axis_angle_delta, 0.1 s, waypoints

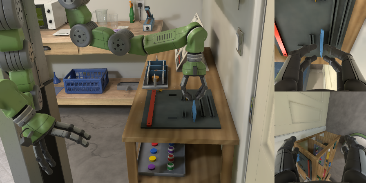R 335 -313 128, 56 22 -80, -73 -32 -60, 126, tips 18 -74 147, 18 74 147, -18 74 147, -18 -74 147. L 583 218 100, 2 -11 -99, 95 30 -1, 18, tips 18 16 146, 18 -17 146, -18 -17 146, -18 17 146. Base. Camera 827 -863 640, -38 82 -42, 92 39 -6

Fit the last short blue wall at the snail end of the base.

right position: -0.1 0.1 0.1; rotation: -0.70 -0.31 0.64 0.2; index: 0.0 0.0 0.0
left position: 0.0 -0.2 -1.0; rotation: -0.41 -0.74 0.54 0.5; gripper: 1.7; thumb: 0.0 0.0 0.0; index: 0.0 0.0 0.0; middle: 0.0 0.0 0.0; ring: 0.0 0.0 0.0
base: 0.0 0.0 0.0
